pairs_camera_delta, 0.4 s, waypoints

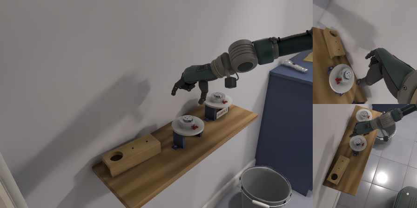R 104 -25 816, -18 68 71, -95 -31 6, 55, tips 15 -1 124, 15 94 126, 6 43 74, -10 40 66, -21 39 60. Camera 573, -7 -86 -50

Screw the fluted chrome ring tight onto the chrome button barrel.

done
